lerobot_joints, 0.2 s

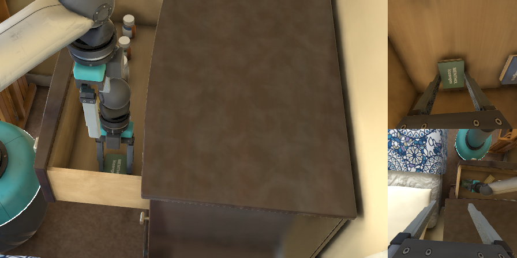R joints 117 43 -101 91 -70 98 -132, 426 -179 450, 0 0 -100, 0 100 0, 80. L joints 64 7 -111 59 88 -44 -35, 414 -54 26, 1 -27 -96, 100 2 0, 57. Torso joints 125. Camera 555 -644 1112, 3 56 -83, 99 7 9
{"right_j1.pos": 117.2, "right_j2.pos": 43.0, "right_j3.pos": -100.7, "right_j4.pos": 91.4, "right_j5.pos": -70.1, "right_j6.pos": 97.6, "right_j7.pos": -132.1, "right_grip.pos": 100, "left_j1.pos": 64.1, "left_j2.pos": 6.9, "left_j3.pos": -110.6, "left_j4.pos": 59.1, "left_j5.pos": 87.8, "left_j6.pos": -44.4, "left_j7.pos": -34.5, "left_grip.pos": 71, "t1.pos": 124.9}

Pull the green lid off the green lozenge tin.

{"right_j1.pos": 115.5, "right_j2.pos": 44.0, "right_j3.pos": -100.4, "right_j4.pos": 90.1, "right_j5.pos": -67.8, "right_j6.pos": 96.9, "right_j7.pos": -130.9, "right_grip.pos": 100, "left_j1.pos": 66.3, "left_j2.pos": 8.5, "left_j3.pos": -110.5, "left_j4.pos": 63.3, "left_j5.pos": 86.9, "left_j6.pos": -45.5, "left_j7.pos": -31.9, "left_grip.pos": 59, "t1.pos": 124.9}
